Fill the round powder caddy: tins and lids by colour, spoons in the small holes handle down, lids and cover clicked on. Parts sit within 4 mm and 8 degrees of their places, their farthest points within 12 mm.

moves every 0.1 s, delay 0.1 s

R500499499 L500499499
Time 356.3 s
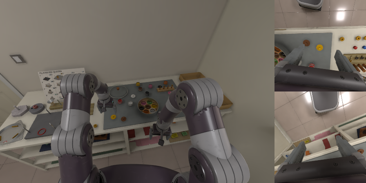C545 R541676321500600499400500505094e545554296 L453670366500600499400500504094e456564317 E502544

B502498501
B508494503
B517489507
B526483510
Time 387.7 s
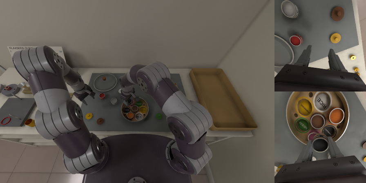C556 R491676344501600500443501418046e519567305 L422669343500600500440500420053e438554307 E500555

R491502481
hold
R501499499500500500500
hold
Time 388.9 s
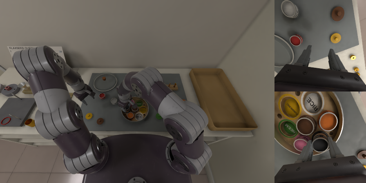C556 R487685338500600500448500415046e514572304 L422669343500600500440500420053e438554307 E500555

R501507499
R501506499
R501504499
R501502499
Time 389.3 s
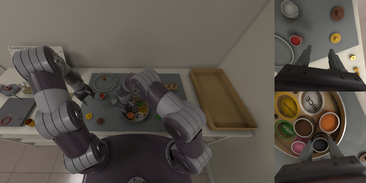C556 R487689338500600500448500415046e513575305 L422669343500600500440500420053e438554307 E500555

hold
hold
R501500499500500500510 L501499499500500500515
R501500499500500500506
hold
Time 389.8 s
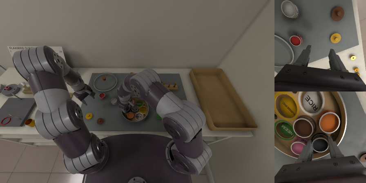C556 R487689338500600500448500415052e513575306 L422669343500600500440500420068e438554307 E500555

hold
R501492499 L505499504501502501500
R501480499 L513500513502506502500
R513474498500503500500 L523502524503510504500
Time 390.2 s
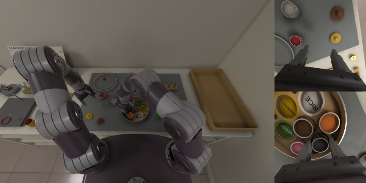C556 R487688338500600500448500415052e513574305 L423669344500600500440500420068e438554307 E500555

R533477496500508500500 L532503534504514505500
R549485495500511500500 L537504539506516505500
R557492494500513500500 L539504542507517505500
R558498494500513500500 L538504541507517505500
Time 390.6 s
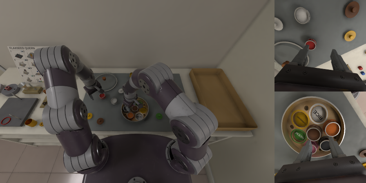C556 R499680337499600500440500420052e522565302 L434671357494600506426500433068e447557313 E500555

R558500493500512499500 L537504541507517504500
R557500493499512499500 L537503542507517503500
R557500493499513499500 L538503542507517503500
R558500493500513499500 L539504543508517503500
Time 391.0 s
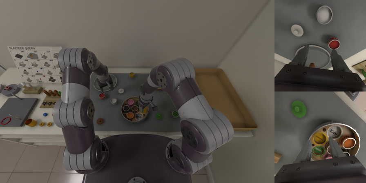C556 R522679334499600500426499432052e535560302 L450673375491598517412500453068e457563320 E500555

R559500494500512499500 L539504543509517502500
R559500493500512499500 L538503543509518502500
R558500493500513498500 L538503543509518502500
R558500493500513498500 L538503542509518501500
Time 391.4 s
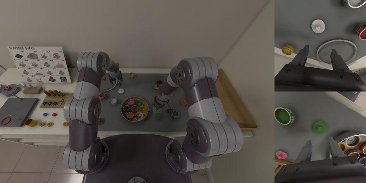C556 R546679331498600500415499447052e549558301 L466675393493595530403500476068e465572326 E500555

R558501494500512499500 L538503543509518500500
R552504494500511499500 L537503543509517500500
R543507495500510498500 L538504544509517499500
R528507497500507498500 L534506539508516499500
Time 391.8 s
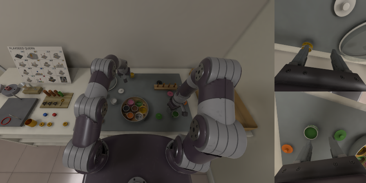C556 R569680328498600500407499462052e562558300 L482677411500591541400500501068e471584331 E500555

R513503498 L526509530507514499500
L515508519505509499500
L506504508503504499500
L501500501
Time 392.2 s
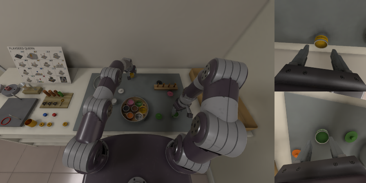C556 R576682327500600500405500468052e567560301 L493680424509587548402499520068e474599335 E500555

hold
hold
hold
hold
R498499500 L497499499
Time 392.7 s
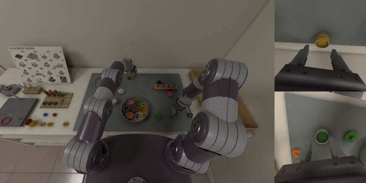C556 R576682327500600500405500468052e567560301 L494681425510587548402500521068e475600335 E500555

hold
hold
hold
L498506498
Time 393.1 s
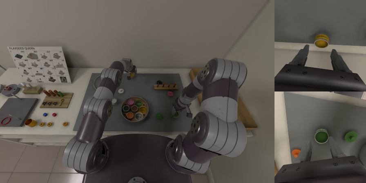C556 R576682327500600500405500468052e567560301 L494681425510587549402500521068e474600336 E500555

L497513498
L498517498
L499517498
L499514498
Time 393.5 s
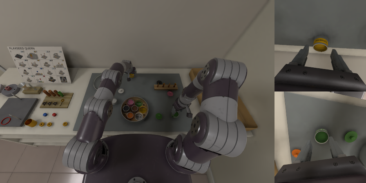C556 R576682327500600500405500468052e567560301 L493685425510587549402500521068e474604336 E500555

L499509499
hold
hold
hold
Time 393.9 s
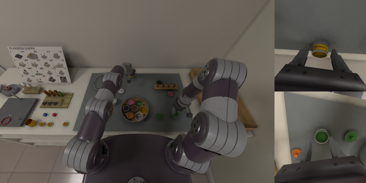C556 R576682327500600500405500468052e567560301 L493690425510587548402500521068e474607336 E500555

hold
hold
hold
L500499498
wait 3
L500498499501500500460
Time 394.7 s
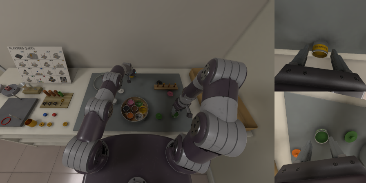C556 R576682327500600500405500468052e567560301 L493690425510587549402500521068e474607336 E500555

L500498499501500500460
L499499499500500500460
L499499499500501500490
L499492498500502500490
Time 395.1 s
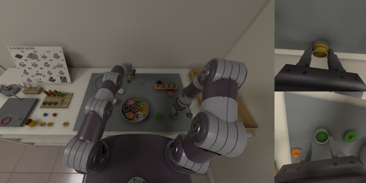C556 R576682327500600500405500468052e567560301 L493690425510587549402500521046e474607336 E500555

L500480496500504500490
L503469488500508500500
L507465472500512499500
L510471458499515499500
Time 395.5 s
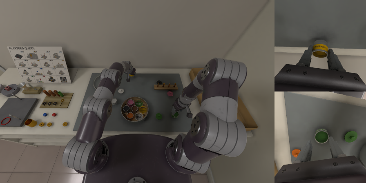C556 R576682327500600500405500468052e567560301 L494683423514586548404500528046e474598335 E500555

L513483448499517500500
L514493444499517500500
L514498443499517500500
L515500442499517500500
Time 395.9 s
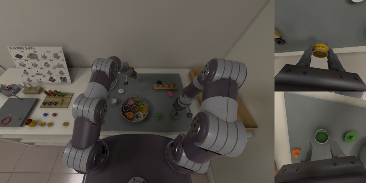C556 R576682327500600500405500468052e567560301 L499675403524586544412500548046e473578327 E500555

L515500442500517500500
L514500441500518500500
L515500441499518500500
L515500442499517500500e500490473
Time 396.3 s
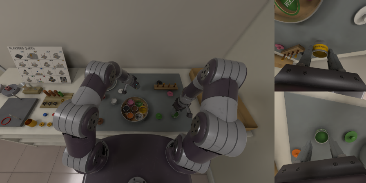C556 R576682327500600500405500468052e567560301 L505675379534586537427499568046e473573314 E500555

Re500500501 L515500441499518500500e501491472
L515500441499518500500
L516501441499518500500
L514501446499516500500
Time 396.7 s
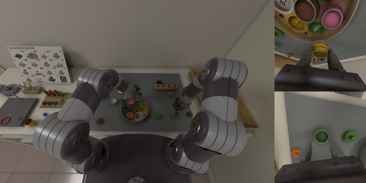C556 R576681328500600500405500468052e567559301 L511674356542587527446499584046e472568301 E500555

L511503455500514500500
L508503470499509499500
L504501485499505499500
hold
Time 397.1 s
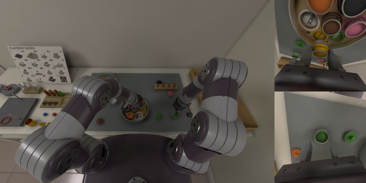C556 R576681328500600500405500468052e567559302 L516675338546587519463500593046e472568292 E500555

hold
hold
R497504497500500500516 L500507499
R495510496 L500515498
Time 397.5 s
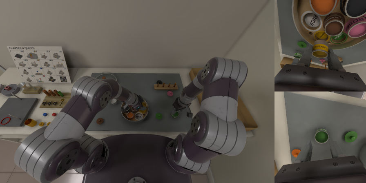C556 R576681328500600500405500468052e567559302 L516675337547587518464500593046e472568291 E500555

R496514497 L500517499
R498516499 L500515499e503511507
R499513499 L500512499
R500509499 L499510499
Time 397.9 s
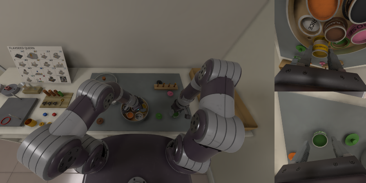C556 R575687327500600500405500468068e567563305 L516682337547587517464501593046e474573293 E500555

R500504499 L499508499
L499507498
L500505499
L499505499e502503505
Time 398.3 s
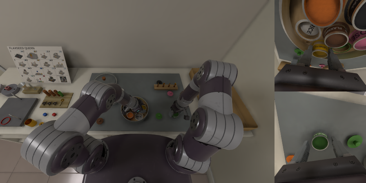C556 R575690327500600500405500468068e567566306 L516687337547587518464500593046e474577294 E500555

Re499500498
hold
hold
hold
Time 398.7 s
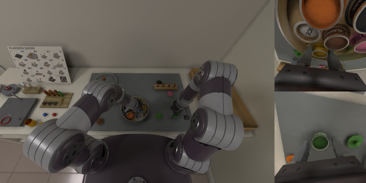C556 R575689327500600500405500468068e567566306 L516688337547586518464500593046e474577295 E500555

hold
hold
R499499499500500500460 L500500499500500500510
R499499499500500500460 L500500499500500500506
R499499499500500500460
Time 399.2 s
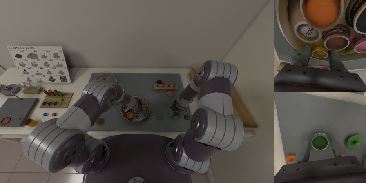C556 R575689327500600500405500468048e567566306 L516688337547587518464500593056e474577295 E500555

R500499499500500500490
R499493499500501500490 L499493499
R498482499500504500490 L499482499
R490472502500508500500 L490475502499498502500
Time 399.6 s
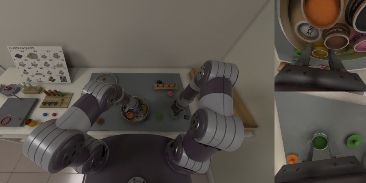C556 R575688327500600500405500469046e567565305 L516686336547587518464500593052e474577295 E500555

R478466507500513500500 L474476507497495507500
R466471512500516500500 L460483512495493510500
R457481516500517501500 L452491515494493512500
R452491518500517501500 L449498516494493512500
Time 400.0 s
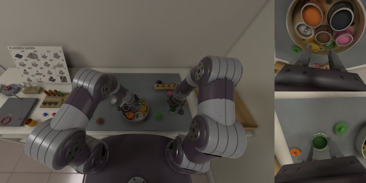C556 R565676331501600500401501489046e560556301 L504677341537592517457501590052e472565298 E500555

R451497518500517501500 L449500516494492512500
R450498518500517501500 L448500516494492512500
R450499517500516501500 L449501515494492512500
R450499517501517501500e484505505 L449502515493492512500e485497528
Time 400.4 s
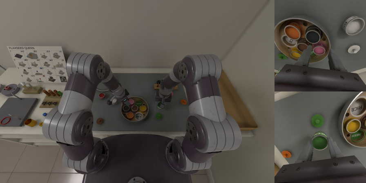C556 R545674339501600500401501513046e549557303 L484677347520597511448501585052e467559308 E500555

R451499518501517502500e475510508 L449503515493492512500e492499516
R450499518500517501500 L453506513493493511500
R450501517500517501500 L463510510494494509500
R454500516501515501500 L476509506496496506500
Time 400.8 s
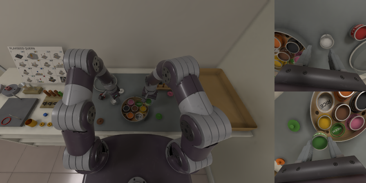C556 R525675347501600500407501537046e538561306 L464680354504600502440501580052e461561317 E500555

R463502513501513501500 L489505502
R476502508500509501500 L497501499500499502500
R489501503
L501499499
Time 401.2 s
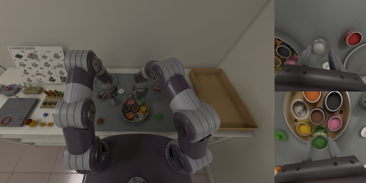C556 R512676352500600500415501552046e530566309 L460682355500600500437500578052e459564319 E500555

hold
hold
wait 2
R501499499 L502499500
hold
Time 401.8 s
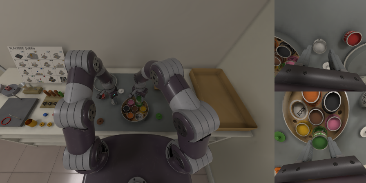C556 R511677352500600500415500552046e529567310 L460682355500600500437500578052e459564319 E500555

hold
hold
R500507498 L501504498500500500516
R500516498 L501509497
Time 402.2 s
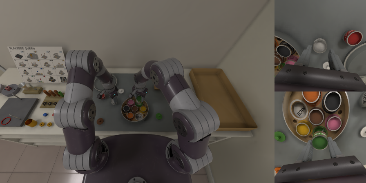C556 R512677352500600500415500552046e529567310 L460682355500600500437500578052e460564319 E500555

R500519498 L501514498
R500516499 L501516499
R500512499 L501514499
R500509499 L501509498
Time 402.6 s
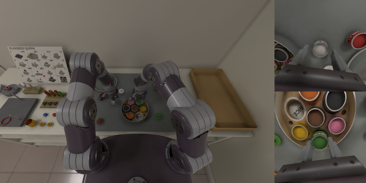C556 R511685352500600500415500552046e528571312 L461689354500600500437500578068e460568322 E500555

R500507499 L500503499
R501507499 L500500499
R501506499
R500504499
